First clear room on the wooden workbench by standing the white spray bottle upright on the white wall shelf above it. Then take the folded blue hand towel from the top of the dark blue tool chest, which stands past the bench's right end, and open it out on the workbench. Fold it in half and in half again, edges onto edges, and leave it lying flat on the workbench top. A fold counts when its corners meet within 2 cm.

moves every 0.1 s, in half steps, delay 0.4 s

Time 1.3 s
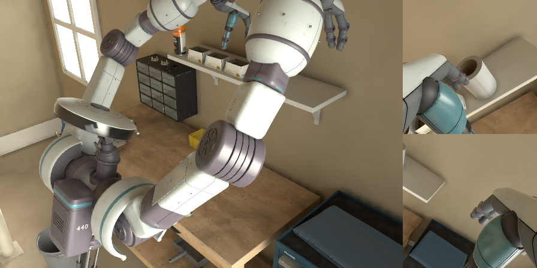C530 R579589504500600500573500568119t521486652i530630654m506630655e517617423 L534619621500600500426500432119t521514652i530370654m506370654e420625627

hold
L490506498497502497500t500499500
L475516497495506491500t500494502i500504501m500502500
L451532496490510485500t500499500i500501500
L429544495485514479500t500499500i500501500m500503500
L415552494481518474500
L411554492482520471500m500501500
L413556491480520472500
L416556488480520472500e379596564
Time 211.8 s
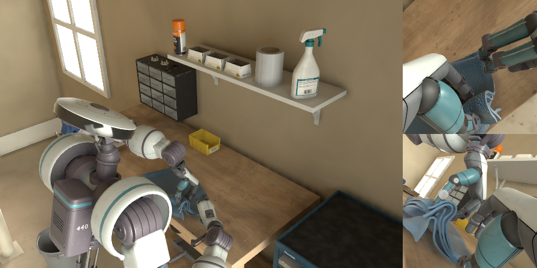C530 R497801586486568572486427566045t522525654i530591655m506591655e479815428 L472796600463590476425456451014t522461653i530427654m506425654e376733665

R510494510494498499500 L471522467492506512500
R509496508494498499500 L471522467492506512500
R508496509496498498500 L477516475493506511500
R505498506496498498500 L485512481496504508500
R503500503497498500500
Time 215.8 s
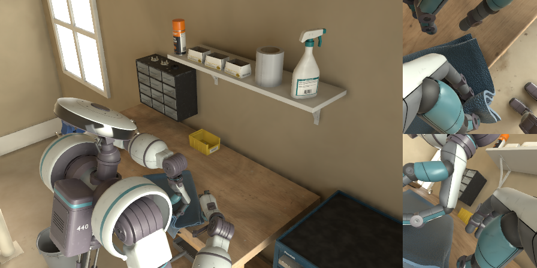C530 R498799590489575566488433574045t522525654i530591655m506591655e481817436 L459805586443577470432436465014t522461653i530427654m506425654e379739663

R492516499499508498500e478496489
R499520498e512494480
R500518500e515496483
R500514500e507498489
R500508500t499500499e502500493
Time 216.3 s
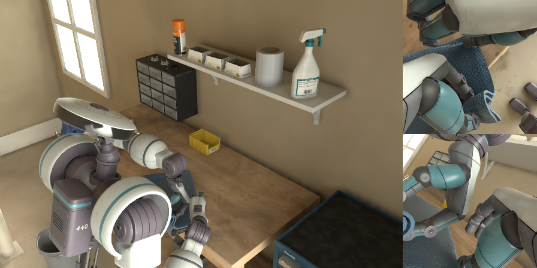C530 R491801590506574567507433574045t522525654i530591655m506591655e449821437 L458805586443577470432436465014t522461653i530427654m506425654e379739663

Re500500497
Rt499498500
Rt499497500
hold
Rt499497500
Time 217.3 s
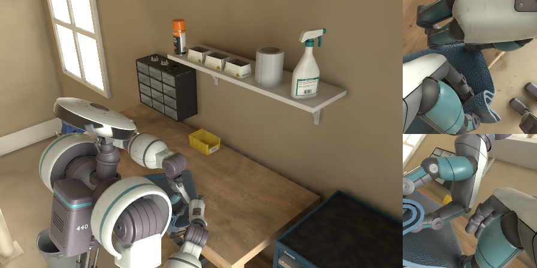C530 R491805589506575566507433574044t522527653i530591655m506591655e451821435 L459805586443577470432436465014t522461653i530427654m506425654e379739663

L496496498t500517500i500482500m500484500
Lt500508500i500492500m500488500
R501502502 L499496498i500498500m500491500
L499498498m500493500
Rt499496500 L497498500t500499500
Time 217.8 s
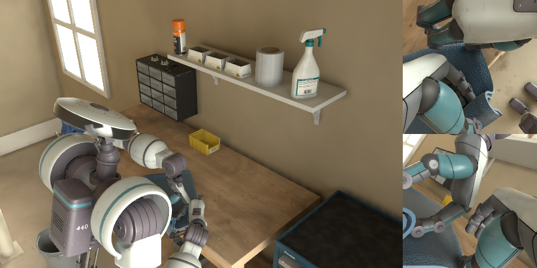C530 R491805589506575566507433574045t521526653i530591655m506591655e451821435 L458805586443577470432436465041t521473653i530411655m506411654e379739663

L497498500m501497501
L497498500
Rt500496500 L497498497m500499501
L497498497m500501501
L497498497m500502501
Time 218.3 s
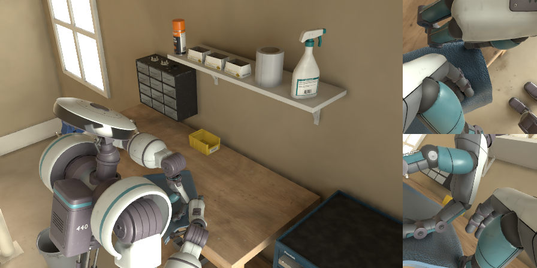C530 R491805589506575566507433574045t521526653i530591655m506591655e451821435 L457804585443577470432436465058t521481653i530404655m506400654e378738663

L497496500m500502500
L496496498m500502500
L497488503500502500500m500502500
L496476508502506499500m500502500
Rt499497501 L497464515502512496500
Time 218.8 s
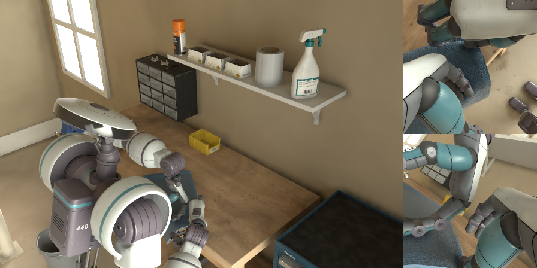C530 R491805589506575566507433574045t521525653i530591655m506591655e451821435 L457803585443577470432436465058t521480653i530404655m506401655e378738663

L495458517502514496500e491466508
L498458517500512497500
L500464516502510499500
L500478510500508500500
L499490506
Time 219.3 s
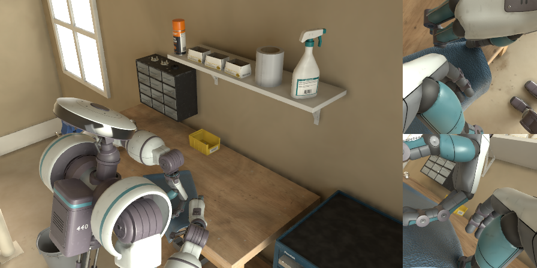C530 R491805590506575566507433574046t521525653i530591655m506591655e451821435 L456799586443578473430437467056t521480653i530404655m506403655e377736664

hold
L500500500
hold
hold
hold
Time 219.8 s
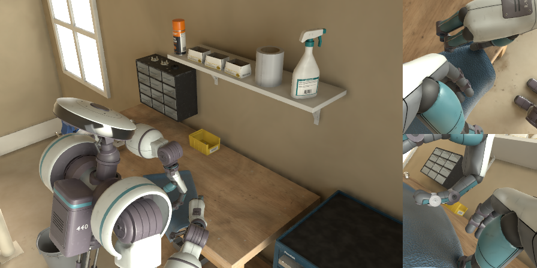C530 R491805589506575566507433574045t521525654i530591655m506591655e451821435 L455791590442579478426438472056t521480653i530404655m506404655e375730665

hold
hold
Rt500497500
hold
hold
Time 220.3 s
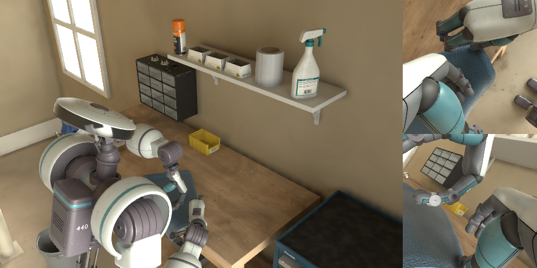C530 R491805589506575566507433574045t521525654i530591655m506591655e451821435 L455791590442579478426438472056t521480653i530404655m506404655e375730665

hold
hold
R498502501500496500500t499497500 L495496517501504494500
R500504503498490501500 L491492536503508487500
R502504506497480500500 L481486562505514481500
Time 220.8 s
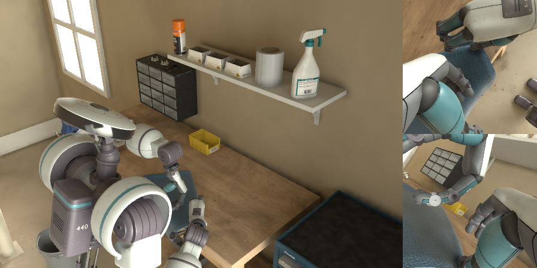C530 R491805589506575566507433574045t522525653i530591655m506591655e451821435 L455791590442579478426438472056t521480653i530404655m506404655e375730665

R505506509494474499500 L474484580504520476500
R506504511493470498500 L472482592504522473500
R506504513492470499500 L472482592506522472500
R507504512492470499500 L472482592506522472500
R509504514494470499500 L470482594506524472500
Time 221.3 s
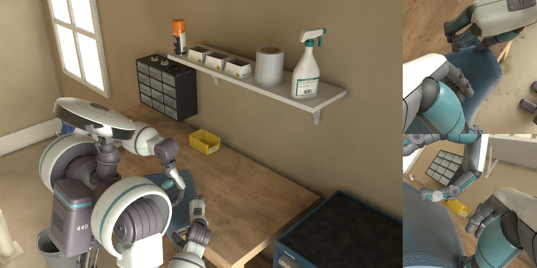C530 R491805590500576565500435576045t521525653i530591655m506591655e466819433 L453789598449584484419446477056t521480653i530404655m506404655e359726664

R509506514494472499500 L470482594506524472500
R509504514494472499500 L472484589504522473500
R506504511494476499500 L477488573502516477500
R506504508494482499500 L484492554502512483500
L493496529
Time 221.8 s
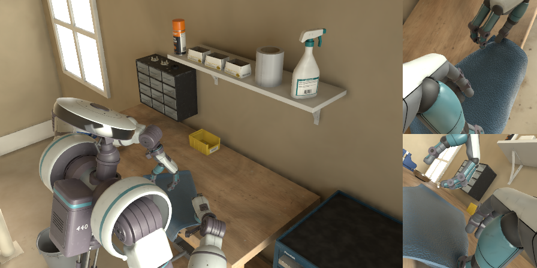C530 R492805592487579559482439577045t522526653i530591655m506591655e490815435 L448786620466594495406466492056t521480653i530404655m506404655e333719657

R503502503t498496501 L499498511502502496500
hold
hold
hold
hold
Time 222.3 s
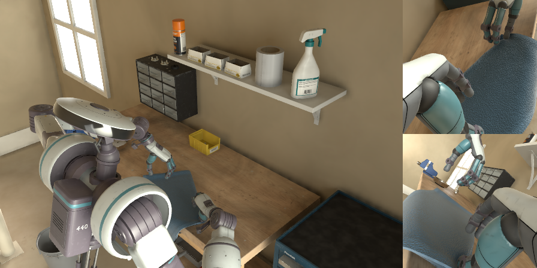C530 R493806594478582553469443576045t522526653i530591655m506591655e505810440 L444783636483598500402483504056t521480653i530404655m506404655e315712648

hold
R504504505
R509504511t497496500
R515504519500500500500t497495500
R520504525499500498500
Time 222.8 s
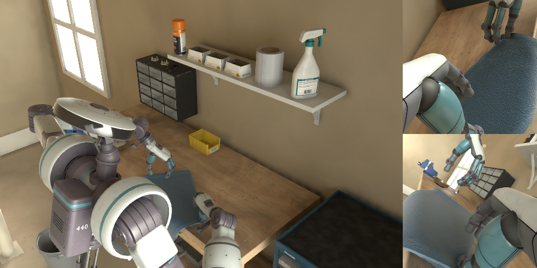C530 R493805594478582553469443576045t522526654i530591655m506591655e505810440 L444783636483599501401483504056t521480653i530404655m506404655e315712648

R524504530
R527506530497502500500
R528506531497502500500t497496500e508504535
R528506531496502498500
R526504533
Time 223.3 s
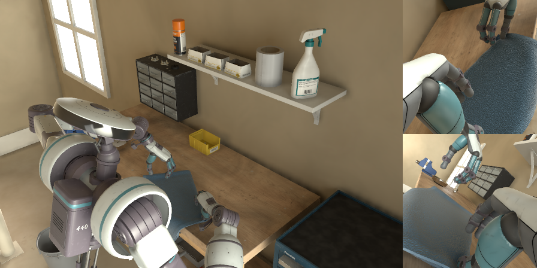C530 R496806598479583552469444577046t522525653i530591655m506591655e507809445 L444783636483599501402483504056t521480653i530404655m506404655e315712648

R528504531497502497500
R528506531
R528506531499502498500
R525504531499502498500
R525506534497502497500
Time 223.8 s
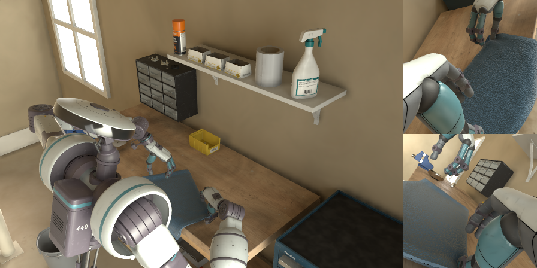C530 R503806605480585549469447579046t522525653i530591655m506591655e511809454 L444783636483599501402483504056t521480653i530404655m506404655e315712648

R523506535
R522506536499502498500t497497500
R520504535497502500500
R520506538
R519506539499500498500
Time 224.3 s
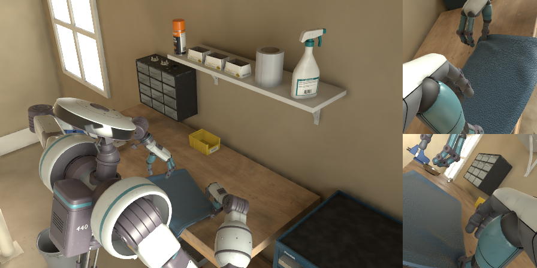C530 R509806612482586548470449580046t521525653i530591655m506591655e514809460 L444783636483599501402483504056t521480653i530404655m506404655e315712648

R517506537499502498500
R519504536497502497500
R519506536t498497501
R520506538499502498500
R520506538497502500500t498498501
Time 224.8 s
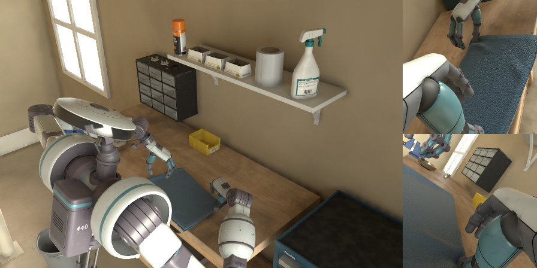C530 R514806620483587546470451582046t521525653i530591655m506591655e517807469 L444783636483599501402483504056t521480653i530404655m506404655e315712648

R519506536e500496538
R516506536499502498500
R511506527t499498500
R509506518
R505506509
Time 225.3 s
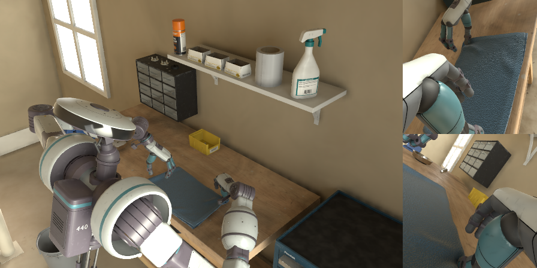C530 R520806629485589543471454584045t521525654i530591655m506591655e519805480 L444783636483599501402483504056t521480653i530404655m506404655e315712648

hold
R500506503500500500500
hold
hold
R500496500
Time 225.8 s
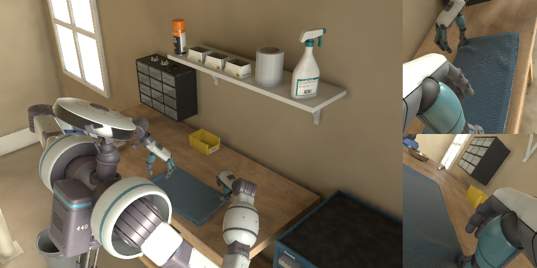C530 R522806633485589543472455585045t521525654i530591655m506591655e520804484 L444783636483599501402483504056t521480653i530404655m506404655e315712648

R499486496t499498499
R496472485503500500500
R491464466506502501500
R480466434510506502500t500500501
R469476404514508504500t501502501
R462484386515508506500
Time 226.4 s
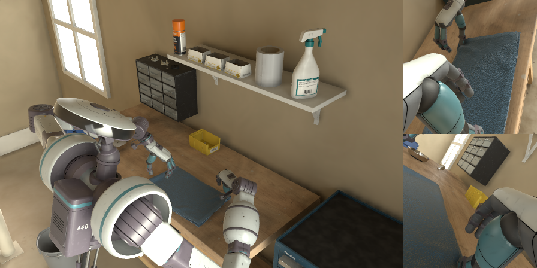C530 R521804632485589543472455585046t521524653i530591655m506591655e520804484 L444783636483599501402483504056t521480653i530404655m506404655e315712648

R463486384518508506500e449524367
R463492384518508506500e439518361
R464498382518508506500e434508355
R472506379521508506500
R479518378525510505500
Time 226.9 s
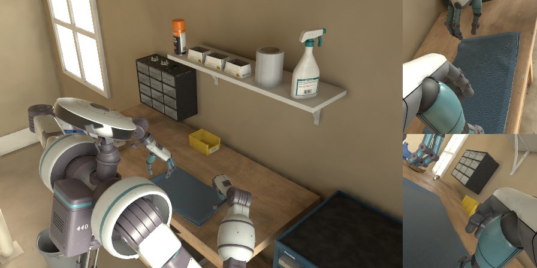C530 R514797610486583554478445580045t521525654i530591655m506591655e513809458 L444783636483599501401483504056t521480653i530404655m506404655e315712648

R485528383526510507500e432462336
R488530389525508505500e429456354
R494526410521508504500e429464390
R496520434515506503500
R497514464508504504500
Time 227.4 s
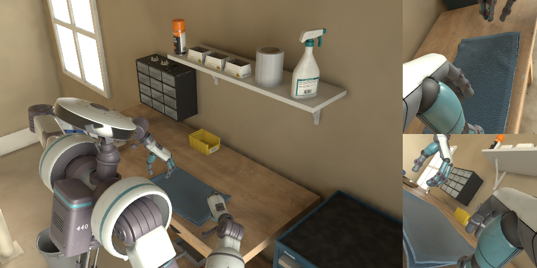C530 R507798581488571570487429569045t521526654i530591655m506591655e496806419 L444783636483599501401483504056t521480653i530404655m506404655e315712648

R499508486
hold
hold
hold
R497498503496500498500t500504500i500497500m500497500 L522504498500494500500t500497500i500503500m500504499
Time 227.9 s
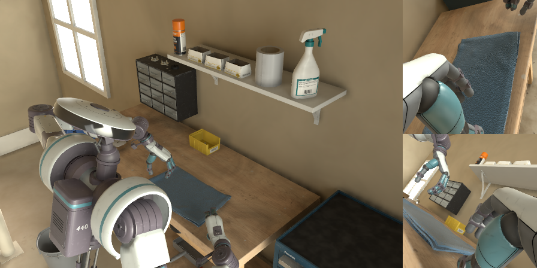C530 R505802567489562578492421561045t521526654i530591655m506591655e482801403 L444783636483599501401483504056t521480653i530404655m506404655e315712648

R492496506490502498500t500506500i500495500m500495500 L546508496500486497500t500494500i500506500m500507499
R488494510483504498500i500495500m500495500 L582512496500478497500t500491500i500509500m500510500e572526542
R487492513479506499500t500502500i500499500m500499500e538492508 L603516497502472496500t500491500i500505500m500505500e596532549
R483490514476506499500t500506499i500497500m500498500e501520527 L616516494503468495500t500496500i500505500m500504500e613538550
R483490514476506499500t500501500i500499500m500499500 L616518491502466493500t500496500i500504500m500503500
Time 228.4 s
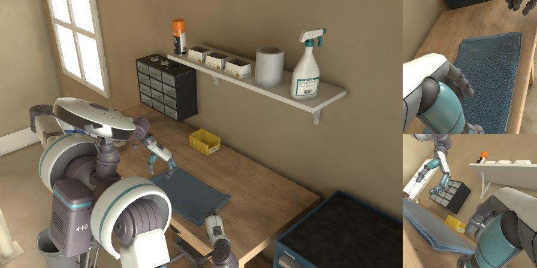C530 R505801567490564576492423564039t521529654i530588655m506588655e485799402 L448784636484599500401484500051t521478653i530406655m506407654e319714651

R481490515475506497500i500498500m500498500 L615516492504468492500t500499500i500503500m500502500
R483492514475506497500t500498500 L616518494504468492500
R484490515475506497500 L617518493504466492500t500499500i500501500m500501500
R484492515475506497500 L617518493502466493500e625542515
R484492515475506497500 L615518492502468493500e624538507
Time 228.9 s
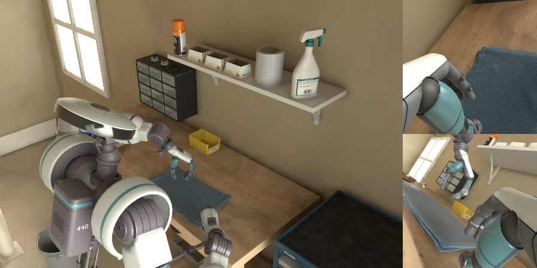C530 R501800570494577564494436576031t521533653i530585655m506585655e487802407 L472787634487599497404487476035t521470653i530415655m506415654e340722660

R481496515476506499500 L609520492504470492500e619538501
R481506518476508499500 L591530488505472493500e603540494
R484516521476506499500 L574538487503476495500
R483520524477506500500 L560542488503480497500
R483528524477506500500 L551548487503484497500
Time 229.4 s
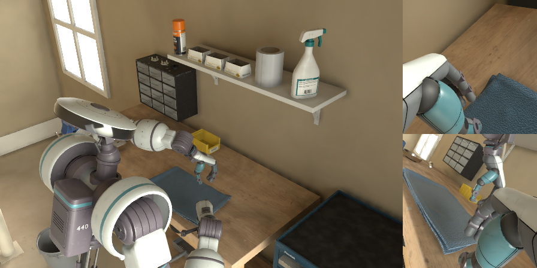C530 R497799573499590544498456590032t521532653i530584655m506584655e483814427 L504792632494600496415493447032t521469653i530416655m506416654e377734664

R486528521483504501500 L541546487503488497500
R491526515487502500500 L529538492502490499500
R495526507 L515534496
R497524500 L503530497e503510497
R499520498 L497524500
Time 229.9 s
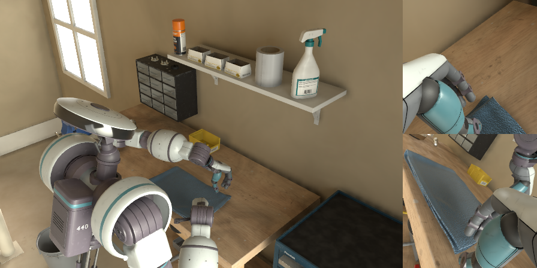C530 R493805578501597526503474597032t521532653i530584655m506584655e483819443 L520803629497600497425496434032t521469653i530416655m506416654e395744661

R500512500 L500514500
R500508500 L501508502
R500504500
hold
hold
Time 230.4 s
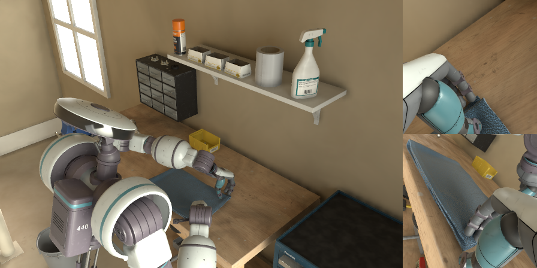C530 R492810579501597523504477597032t521532653i530584655m506584655e482819443 L521809628497600497427496432032t521469653i530416655m506416654e398747659

R500500497510500500500 L497500497t500496500i500504500m500503500
R499500496520500499500 L495500494t500494500i500505500m500505500
R498500494523502500500i500501500 L494500492i500505500
R499500498519502498500 L493500495t500494500i500505500m500505500
R498502507512500498500 L495502497t500495500i500505500m500505500
R497502513 L496502498t500495500i500506500m500505500
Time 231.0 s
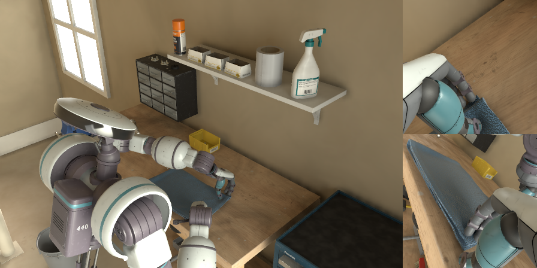C530 R492811579501596527504473596032t521532653i530584655m506584655e480819438 L521810628497600497427496432029t521467654i530418655m506418654e397747659

R497504513496500501500t500499500i500499500 L496502498t500495500i500506500m499505500
R499506511488500502500 L495502497t500494500i500506500m499505500
R499506508484500500500 Lt500494500i500507500m500505500
R501506507484500500500t501498501 L497502497t500494499i500507499m500506499
R501506504487500500500t501498501 Lt500493499i500508499m500506499
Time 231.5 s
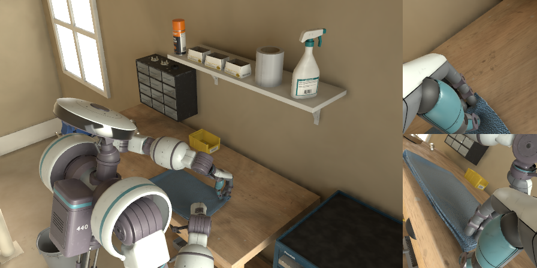C530 R492810579502593537504463593032t521532653i530585655m506584655e477818434 L520810627497600498427496432015t522460654i530425655m506425655e397748659

R501504504491500502500 Lt500493499i500508499m500505500
Ri500501500 Lt500498499i500503499m500505500
R500504500t501497501 Li500502499m500505500
Rm499501500 Lt500494498i499506498m500501499
Rt502497500 Lt501487497i499507498m501501499
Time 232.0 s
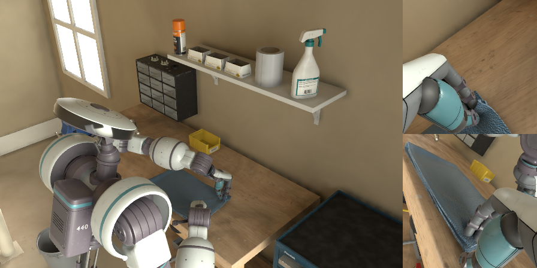C530 R492811581501596527504473596031t521532653i530584655m506584654e480820443 L519810626497600498427496432003t521455654i530432656m505432654e396748659

Lt501483496i499510497m501502498
Lt502481495i500511496m501504498
Lm500504498
Rt501497501
Rm501500500
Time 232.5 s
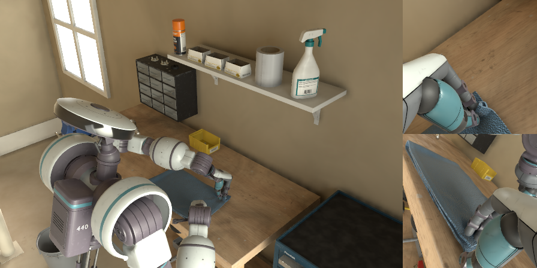C530 R492811581501597525504475597032t521532653i530584655m505584654e481820444 L519810626497600497427496432001t521457654i530435656m506435655e396748659

Li498511496
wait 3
R501502504t500500501i500498500m500498500
R501502507t500504500i500495500m500495500
R500502510t500506500
R502500509t500507499i500495500m500495500
R501498507t500505500i500495500m500495500
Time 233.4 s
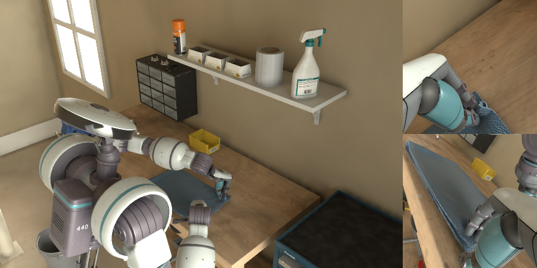C530 R492811581501597525504475597032t522532654i530584654m506584654e481820444 L519810626497600497427496432000t521457655i530436655m506436654e396748659

R501498507t500504500i500496500m500496500
R501500507t500504500i500495500m500495500
R501500507t499505500i500495500m500495500
R501500507t499505500i500495500m500496500
R499500506t500505500i500495500m500495500
